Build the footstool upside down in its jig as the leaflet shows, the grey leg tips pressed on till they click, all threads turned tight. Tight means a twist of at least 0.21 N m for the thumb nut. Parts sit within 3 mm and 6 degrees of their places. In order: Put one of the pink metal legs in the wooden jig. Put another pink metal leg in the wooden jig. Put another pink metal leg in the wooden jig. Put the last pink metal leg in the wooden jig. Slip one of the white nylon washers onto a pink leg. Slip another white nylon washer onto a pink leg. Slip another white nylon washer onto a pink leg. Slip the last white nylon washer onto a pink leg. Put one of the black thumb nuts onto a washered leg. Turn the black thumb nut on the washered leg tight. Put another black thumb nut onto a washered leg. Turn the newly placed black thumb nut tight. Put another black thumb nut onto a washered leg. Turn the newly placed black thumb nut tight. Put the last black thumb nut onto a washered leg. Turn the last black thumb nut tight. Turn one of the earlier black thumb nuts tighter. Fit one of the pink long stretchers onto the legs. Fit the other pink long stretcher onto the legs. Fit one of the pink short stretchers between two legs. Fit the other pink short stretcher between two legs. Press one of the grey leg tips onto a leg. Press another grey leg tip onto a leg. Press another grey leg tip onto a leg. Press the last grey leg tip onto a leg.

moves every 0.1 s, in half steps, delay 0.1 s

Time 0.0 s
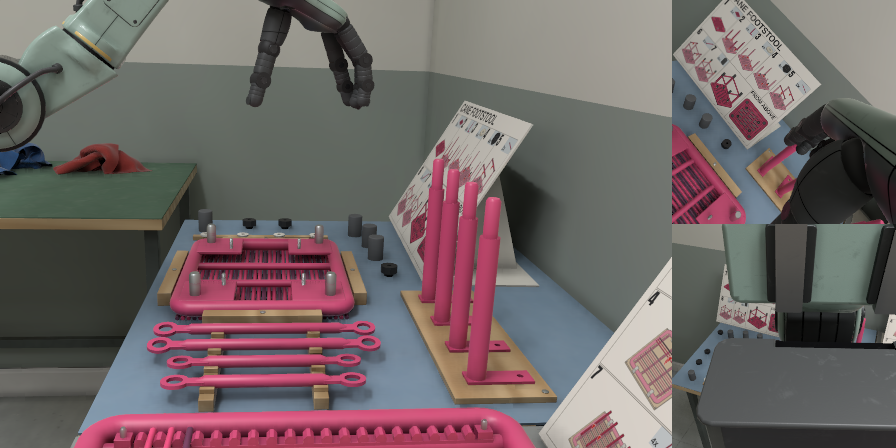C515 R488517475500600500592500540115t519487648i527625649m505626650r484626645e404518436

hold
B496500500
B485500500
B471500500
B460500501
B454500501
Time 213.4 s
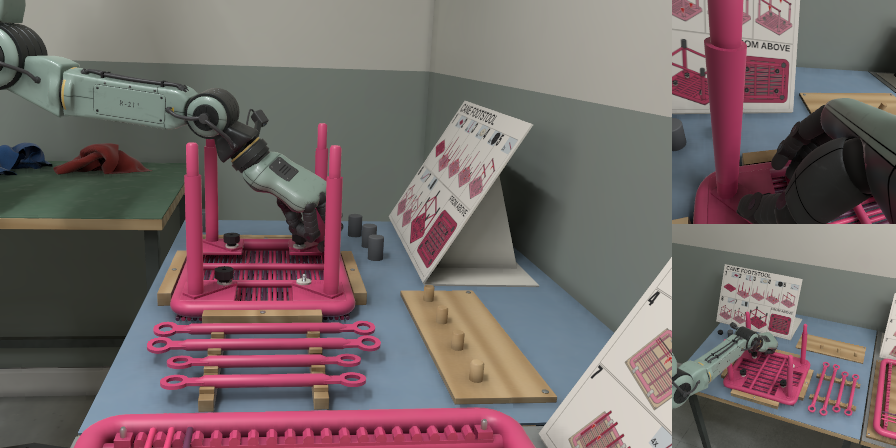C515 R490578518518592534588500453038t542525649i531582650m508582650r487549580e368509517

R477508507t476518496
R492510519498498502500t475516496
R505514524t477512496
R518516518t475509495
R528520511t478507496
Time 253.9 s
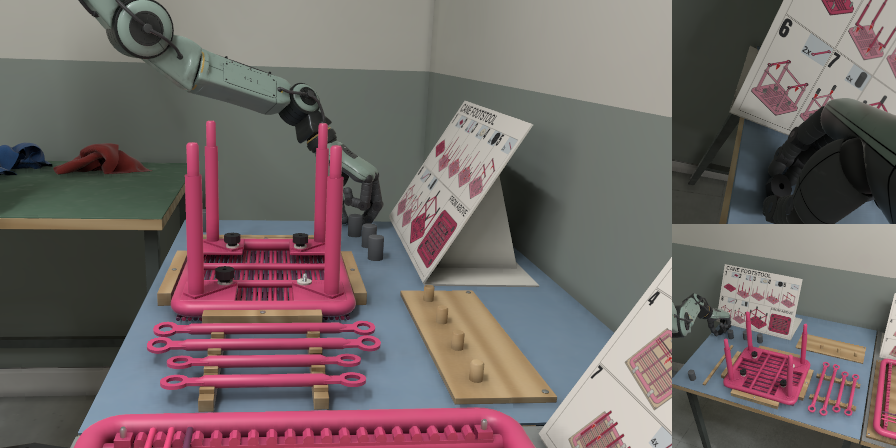C515 R510588586500600500596500472020t519533649i531572651m508574650r487548579e411496551

Rt501508498i499497498m500499498r500500498
Rt501511497i499496498m500499498r500500496
Rt501507499i499497499m500498499
Rt501507499i500495499m500497499r500500496
Rm500496499r500500497
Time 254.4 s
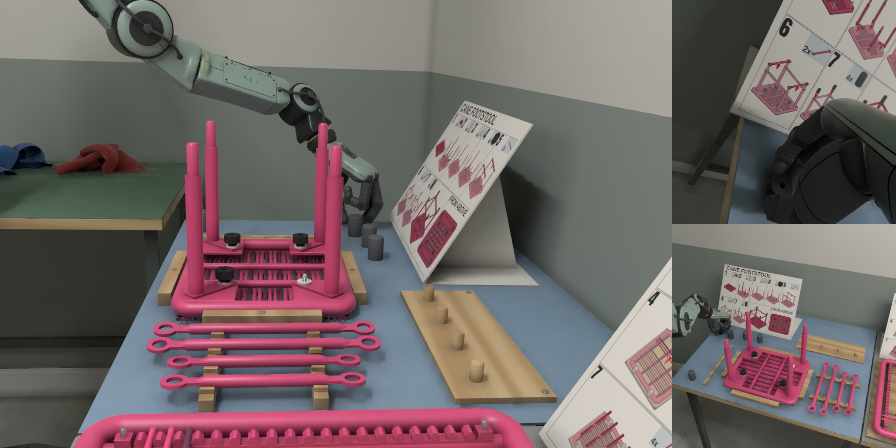C515 R510588586500600500596500472019t519535648i531572650m508575649r487548576e411496551

Ri499495499r500500497
Rr500501497
R500496498t501508498r500501497
R500478496500504500500r500501497
R499458492500508500500t502509498r500501497
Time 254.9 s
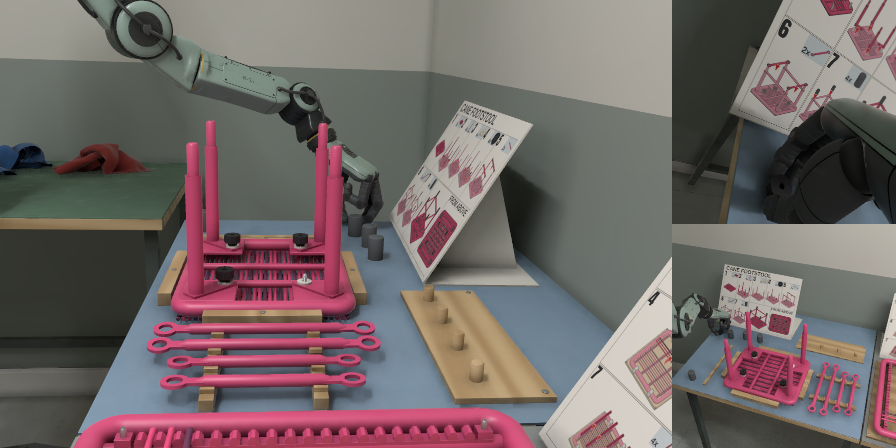C515 R510587586500600500596500472019t519534649i531571650m508574650r487549571e411496550

R496440482500510498500i499495498
R490432471500514500500t502510498i499494498m500496499r500501498
R489424461500516500500r500502499
R490414453498518500500
R487410445498520502500
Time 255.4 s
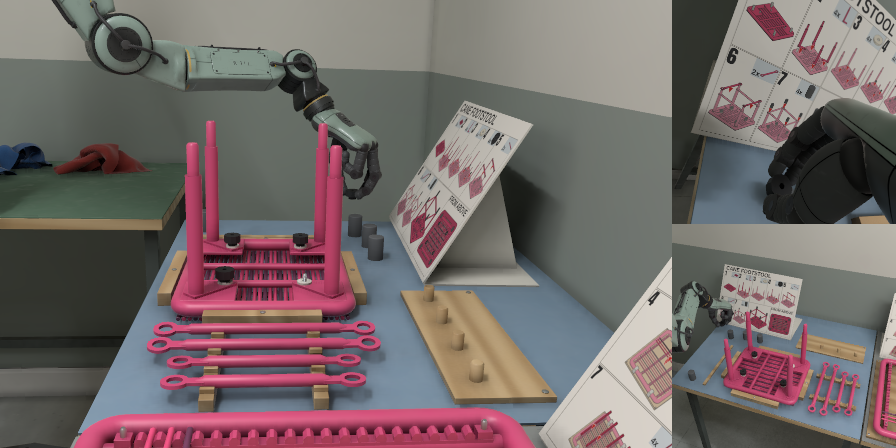C515 R508569578501600500592499460018t520535649i531571650m508574650r487551568e404503545

R487410441498518502500
R486412439498518500500
R484414435498520500500
R486414433498522502500
R485418431498522502500
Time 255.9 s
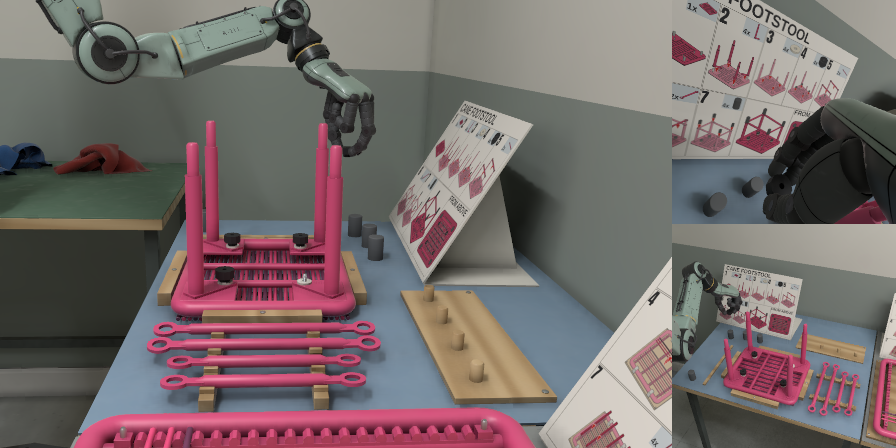C515 R504544562502600500583498444018t520535649i531571650m508574650r487552568e400507540

R483422426498524502500
R482428420500526502500
R481440412500528502500
R478458404498532502500
R478482400498536502500
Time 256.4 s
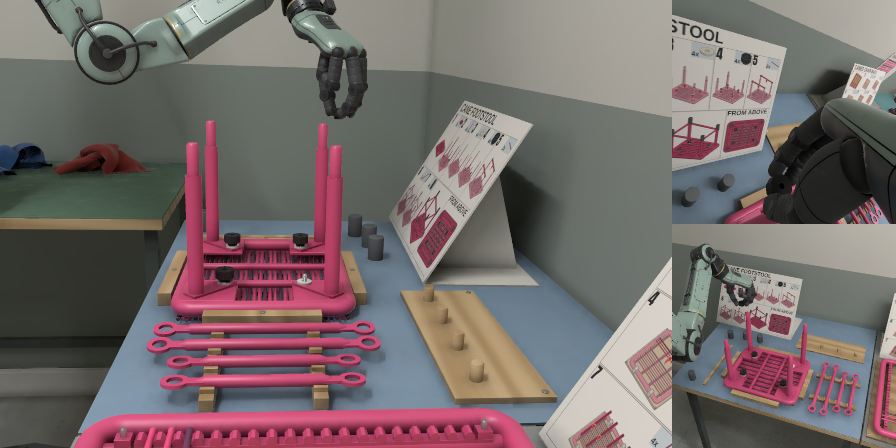C515 R499525540502600501567499426018t520535649i531571650m508574650r487552568e402507535

R477508398500538502500
R478532400500536502500
R478550406498534500500
R481562412498534500500
R482570418498532500500
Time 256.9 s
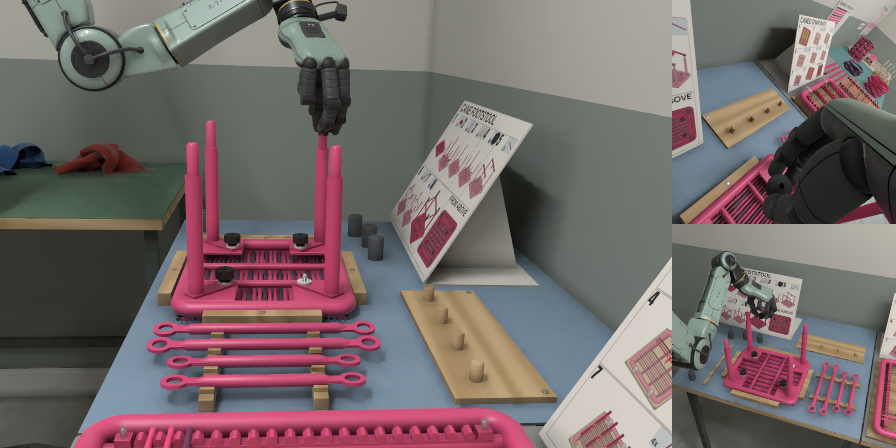C515 R493532513501600501539500408018t520535649i531571650m508574650r487552568e400509527

R484572421498530500500
R485576425498528500500
R483578428498528500500
R485580429498526500500
R488580433498524500500
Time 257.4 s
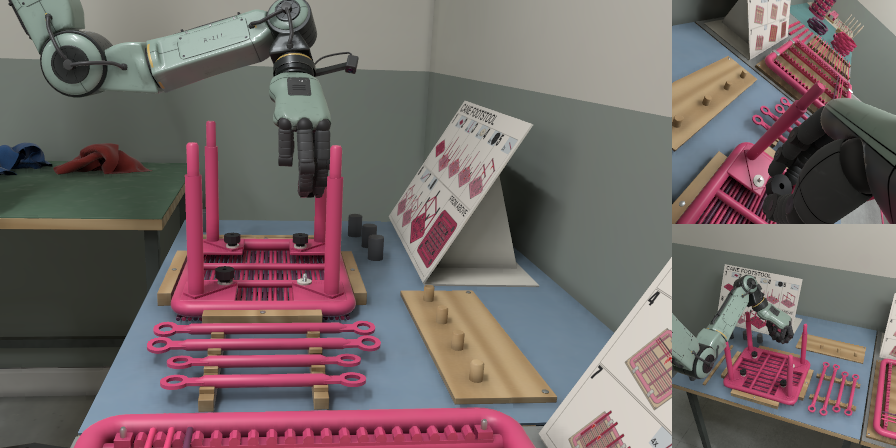C515 R489553492501600500512500401018t520535649i531571650m508574650r487552568e396511520

R489580441500524500500
R490570455500520500500
R494550470498514500500
R498530484498508500500
hold
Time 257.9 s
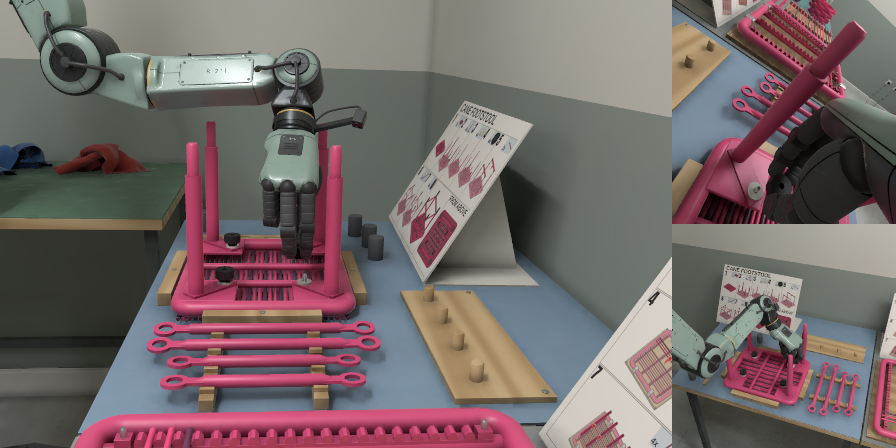C515 R487571479499600500494500400018t520535649i531571650m508574650r487552568e399510516

R500502500
hold
hold
R506508499
R512514497
R514516496i499495499m499495498
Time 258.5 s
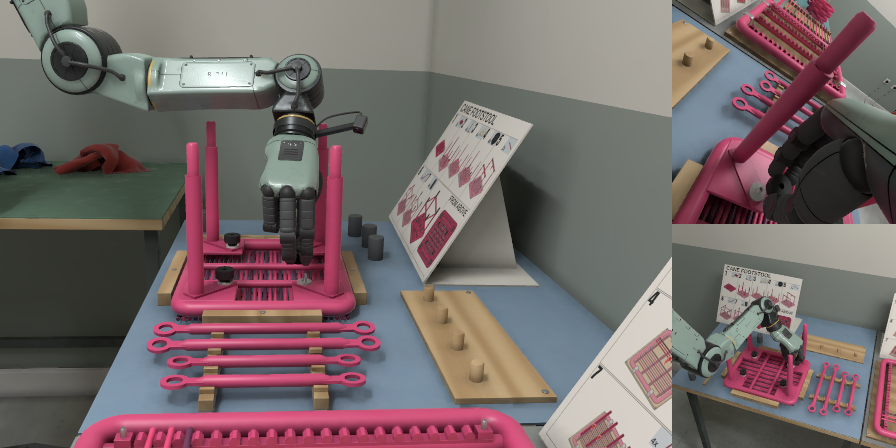C515 R487573479500600500493500400018t520535649i531571650m508574650r487552568e400509515

R510514499
R504512500
R500510500500500498500
R500508500
R500510500500502500500
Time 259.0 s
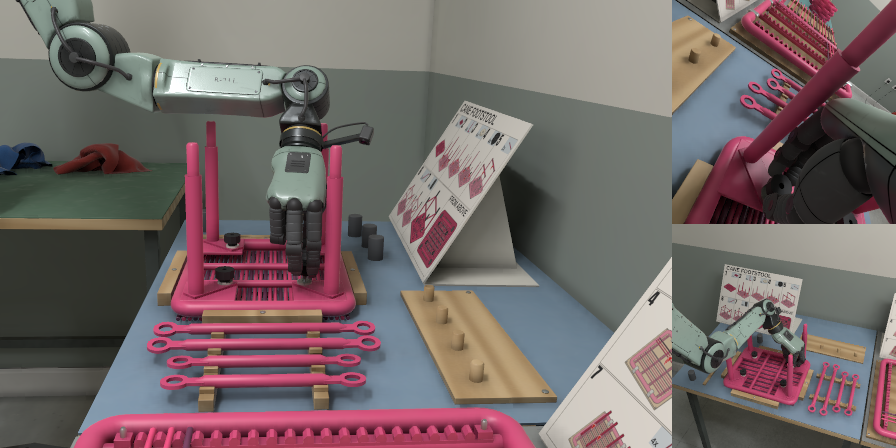C515 R489577478500600499493499400018t520535649i531572651m508574650r487552568e402508515

R500506500500514500500
R500502500500526500500
R500500500500530500500
R500500500500532500500
R500500500500532500500
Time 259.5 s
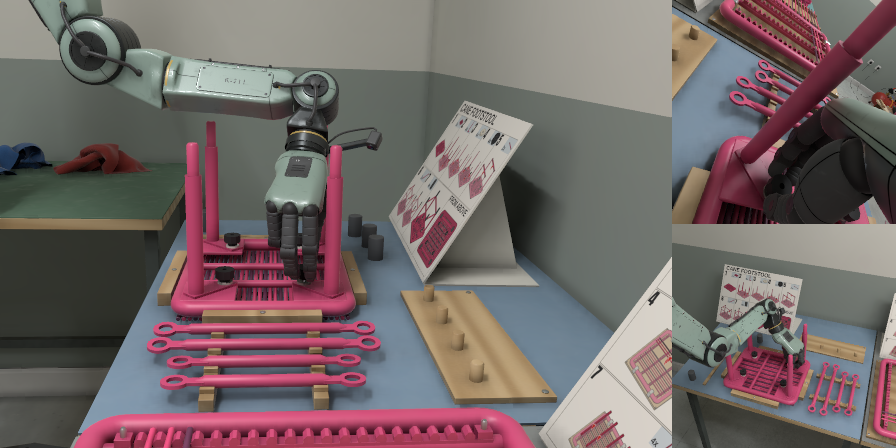C515 R489578478500600499477499403018t520535649i531571651m508574650r487552568e408505515

R500500500500532502500
R500500500500532502500
R500498500500528500500
R500498500502518500500
hold
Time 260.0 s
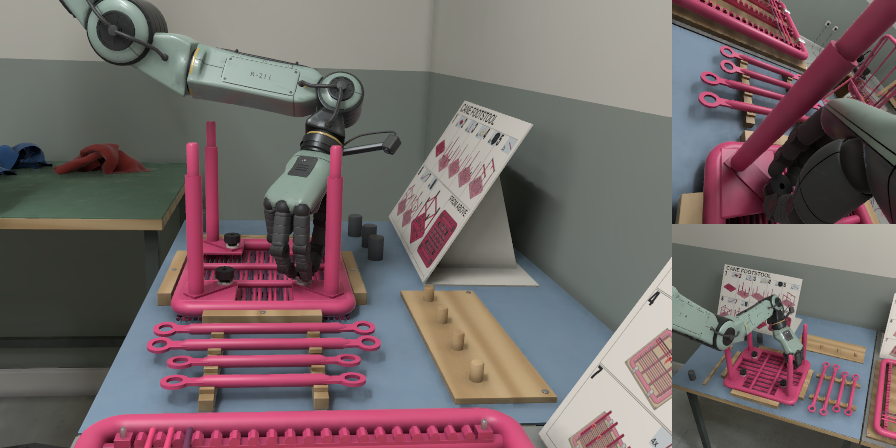C515 R489578478500600499449499414018t520535649i531571651m508574650r487552568e418497514

hold
Rt501507498i500496498m500497498
Rt500502500i500499500m500499500
Rt500499500i500501500m500501500
hold
Rt500499500i499501500m500501500
Rt500499500
Rt500497500i500503500m500503500
Rt500494499i500509499m500507499r500498503
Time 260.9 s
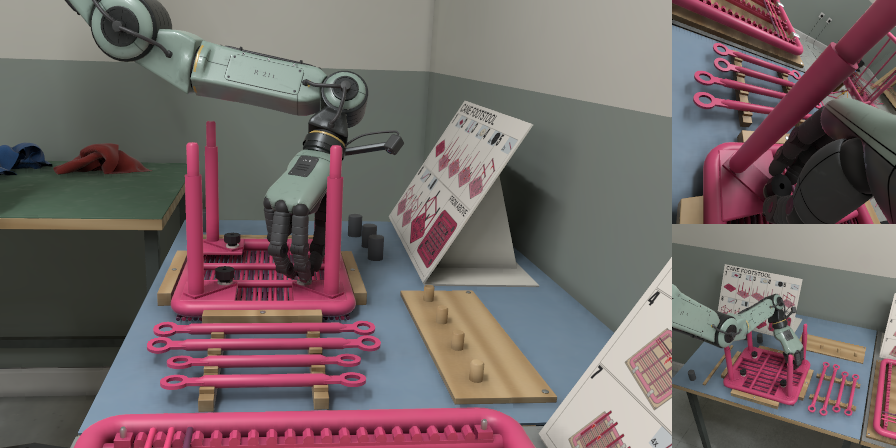C515 R489578478500600500447500415022t519533649i530573651m508576650r487552568e420496513

Rt500496500i500511499r500499506
Rt500498500i500507499m500504500r500499506
Rt500501500i500502500r500499507
R498502500495494495500r500499506
R496502502492488487500r500498505
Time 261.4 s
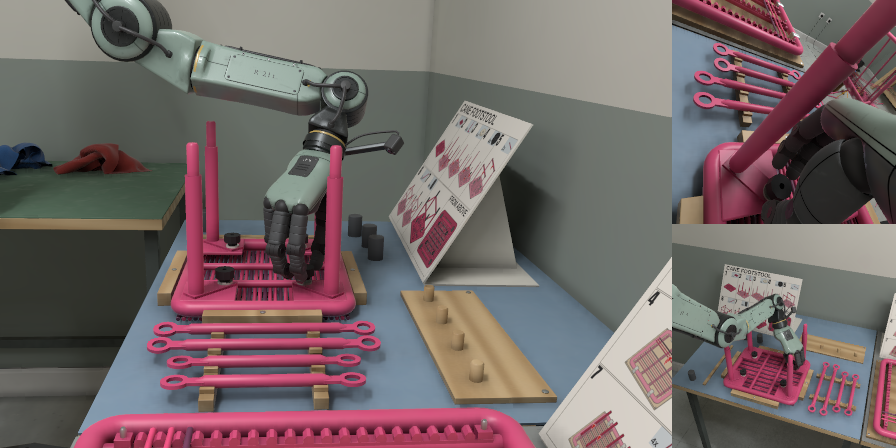C515 R489578478501600499448500415034t519529648i530583650m508583650r487550576e420496513

R495502505492484481500
R495500505492482481500
R496502502490484483500
R498502500492488485500
R501502494495492491500
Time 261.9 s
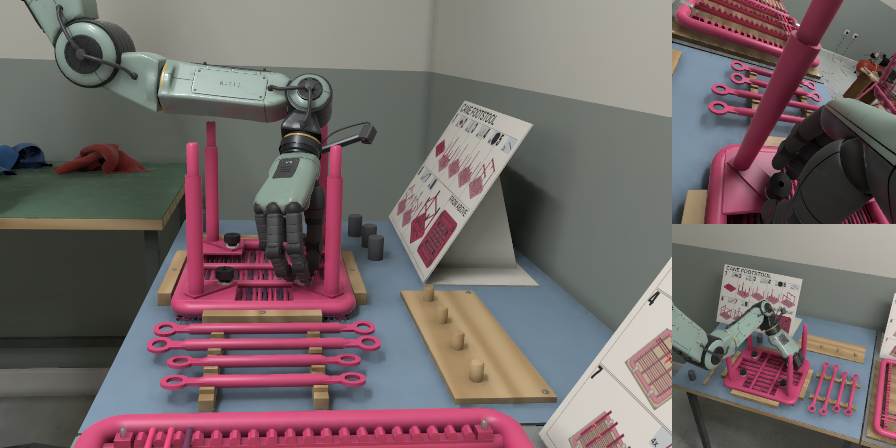C515 R489578479517598493461500408034t519530648i530582650m508583650r487548579e404507516

R504500483
R507500473
R506500467
R500500466t501503500
R490502467t501506500
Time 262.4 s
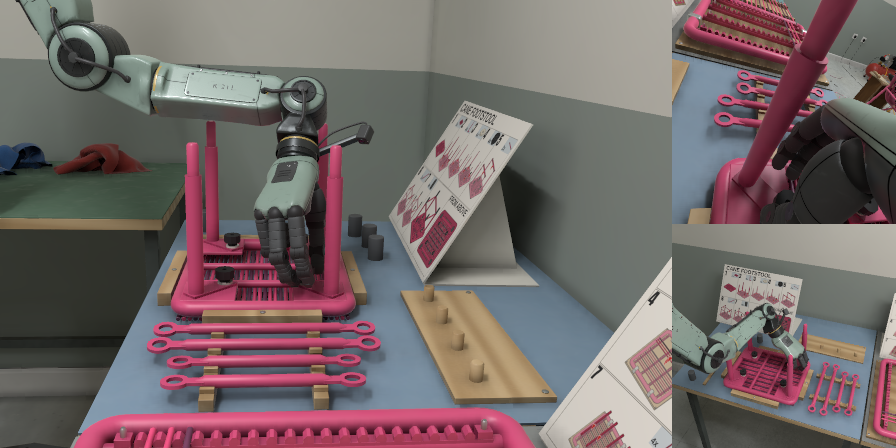C515 R491578473520598492463500407039t519524649i530582650m508583650r487548579e402508515

R478502472t500509499
R468500482t497510499
R465500496t496509499
R467502510t493505499
R475504523t492500500
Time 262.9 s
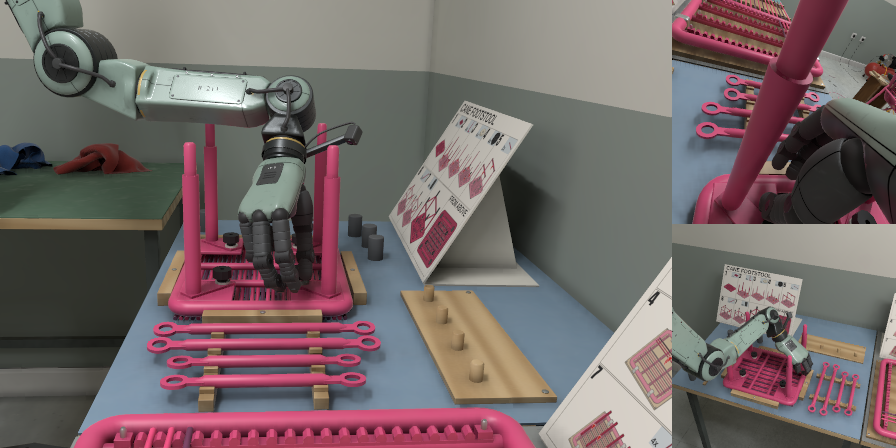C515 R485578468520598492462500407027t524536648i530582650m508583650r487548579e398510513

R486504532t493496500
R500504536t494492501
R514504532t496490501
R527504525t499487502
R534502512t503487502
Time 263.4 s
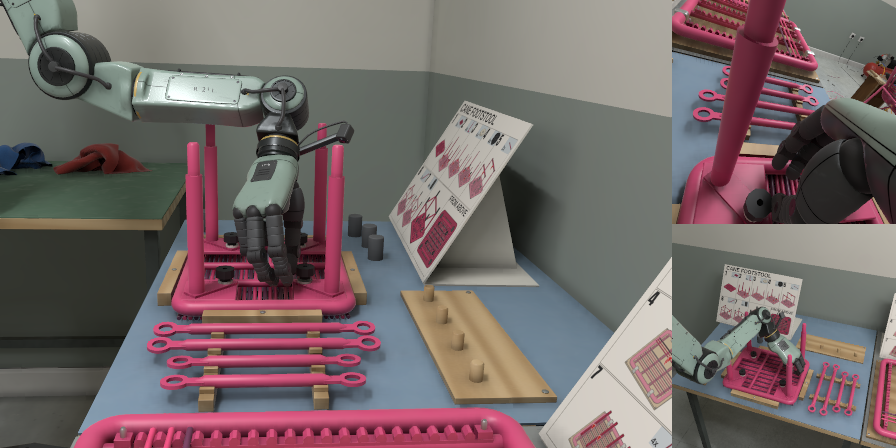C515 R484578475520598492463499407026t513538647i530582650m508583650r487548579e395511515

R536500500t507487503
R534500486t512490503
R523502473t515498502
R508500467t512504501
R492498467t508507500
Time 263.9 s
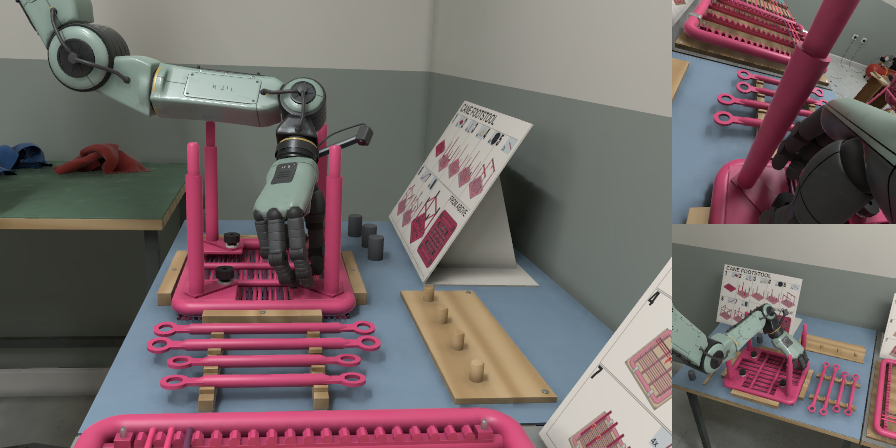C515 R491579473520598492463500407043t520520650i530582650m508583650r487548579e402508515

R481498474t503508499
R472500485t499508499
R468502498t496507499
R471502512t494505499
R477504523t492502499
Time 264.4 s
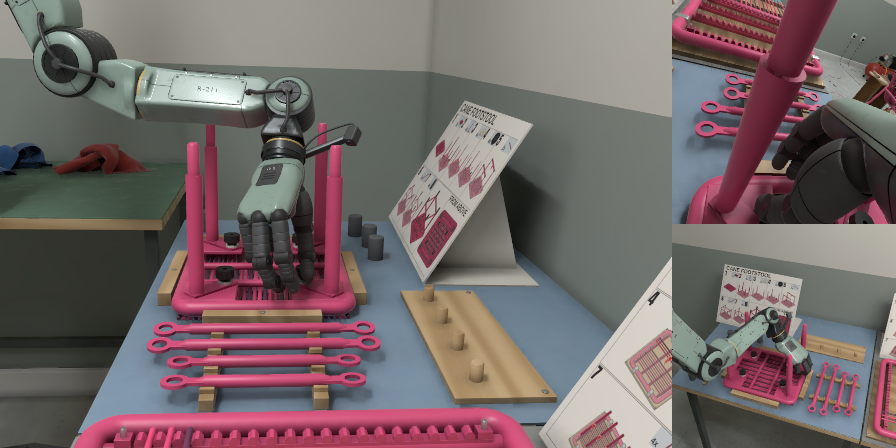C515 R485578468520598492462500407031t527532649i530582650m508583650r487548579e397510513

R488504532t491498500
R500504534t492495501
R514502532t494491501
R528502527t497488502
R536502514t501487502
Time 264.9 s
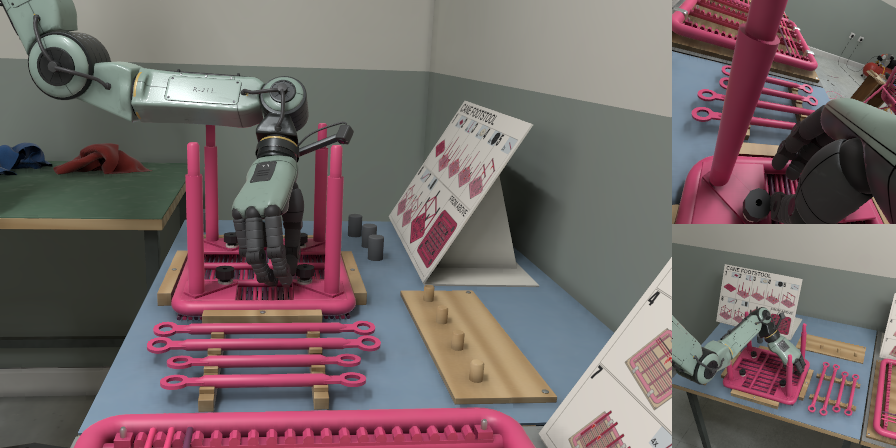C515 R483578475519598492463499407025t514538646i530582650m508583650r487548579e394511515

R538500501t506486503
R535500488t510489503
R525500473t514497502
R508500467t511503501
R492500467t508507500
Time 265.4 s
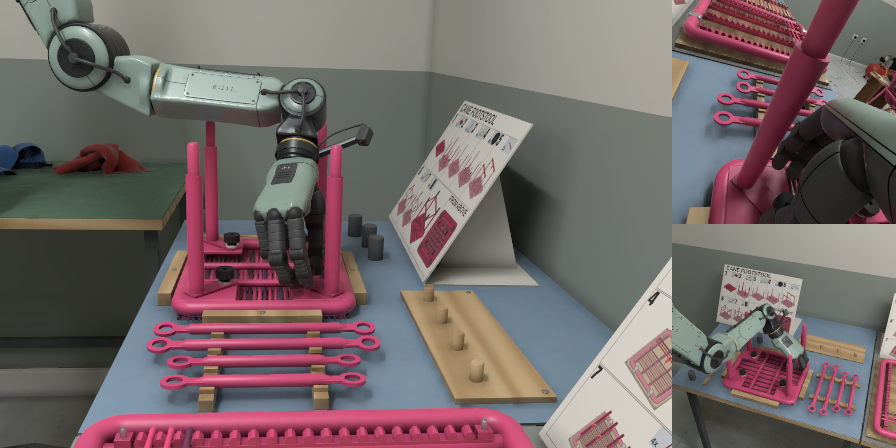C515 R491579473519598492463500407044t519519650i530582650m508583650r487548579e402508515

R479498474t503509499
R472498485t500509499
R469502498t497509499
R471502510t494507499
R476502521t492504499
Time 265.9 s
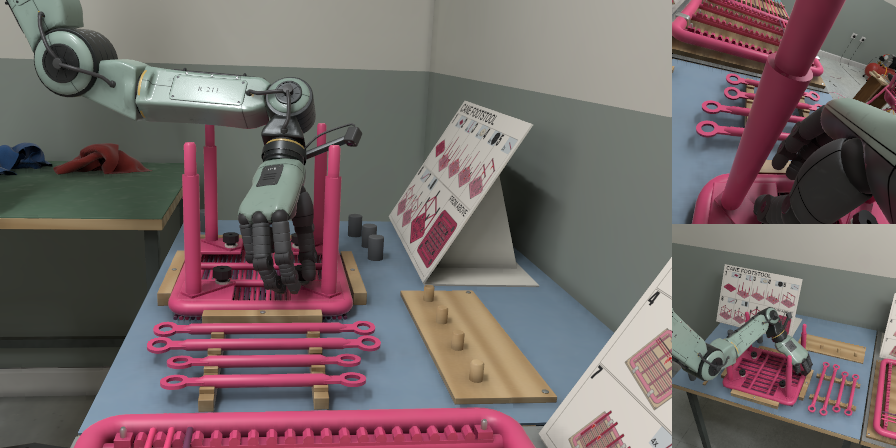C515 R485578468520598492462500407031t528532649i530582650m508583650r487548579e398510513

R486504532t490499500
R499504536t490495500
R512504535t491490502
R528504527t494486503
R532502518t498483503
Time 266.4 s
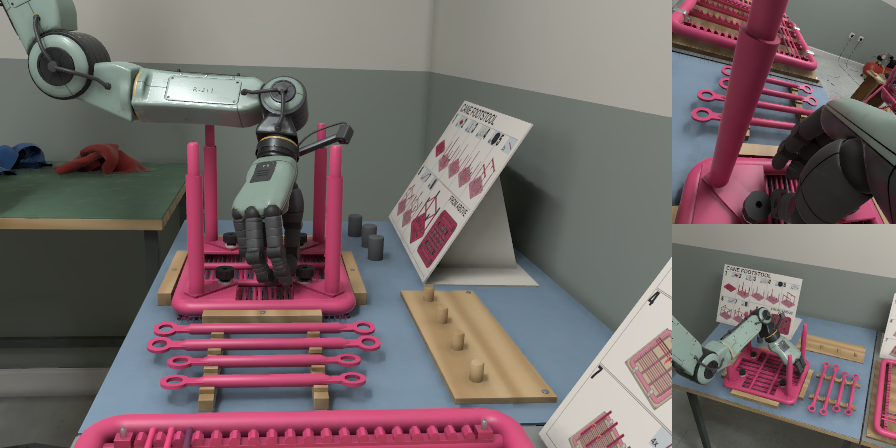C515 R483578475519598492462499407022t514541646i530582650m508583650r487548579e395511515

R526502511t504484503
R519500504t509485503
Rt511492502
R504500500t510498501
Rt508502500
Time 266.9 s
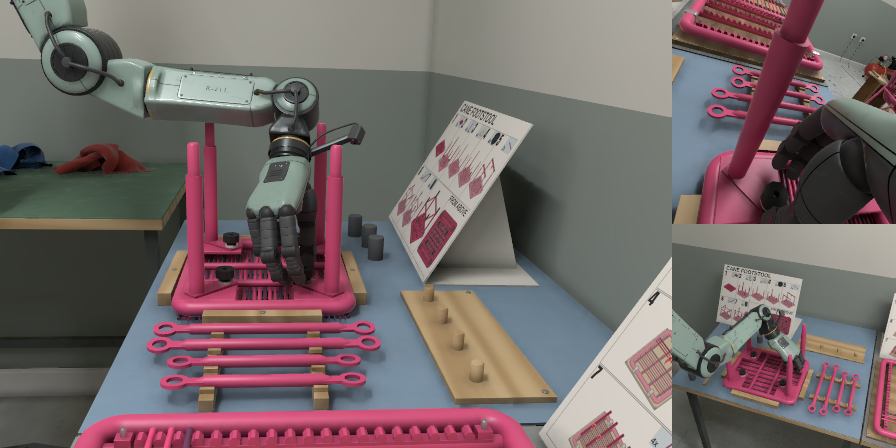C515 R487579477520598492463500407042t517521650i530582650m508583650r487548579e399510516

R502500500t502507499
R511500493t499508499
R518500484t498509499
R515500474t500510499
R504500467t500510499
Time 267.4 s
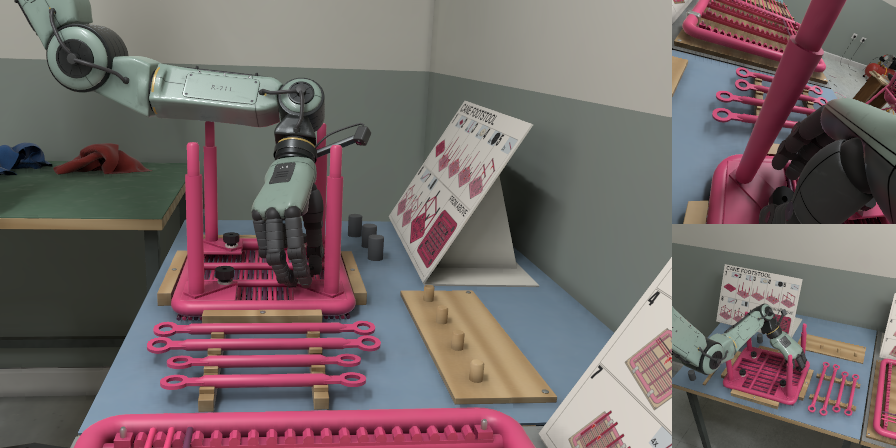C515 R490579475520598492463500407039t519524649i530582650m508582650r487548579e401508515

R492500467t500510499
R480498472t500510498
R470500484t498509498
R465502494
R467504510t495501500
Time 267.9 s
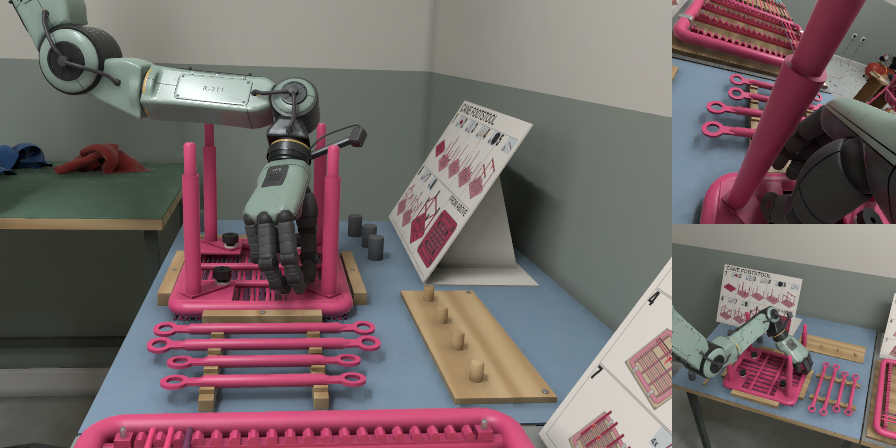C515 R487578468520598492462500407026t523537647i530582650m508583650r487548579e399509513

R474502521t495497500
R490502530t496494501
R502504534t496491502
R514504532t497488502
R523502525t499487503
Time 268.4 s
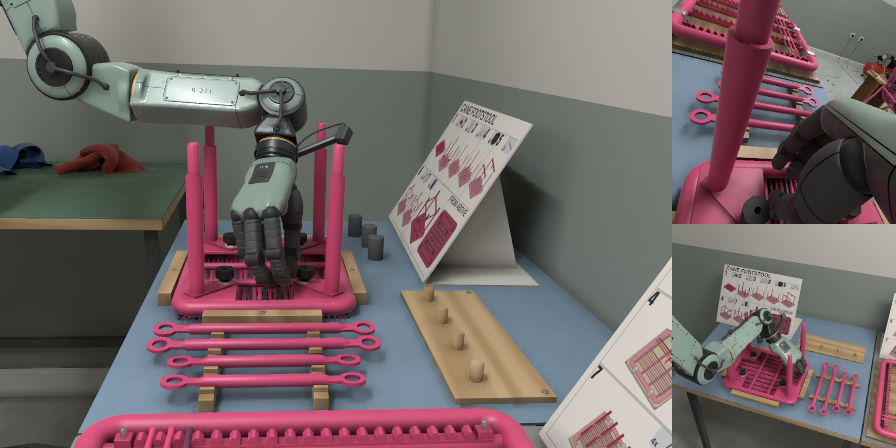C515 R483579474520598491462499407022t516541646i530582650m508583650r487548579e394512515

R534502514t503485503
R538502501t507486503
R536500485t512488503
R525500473t513497501
R508500467t510503500
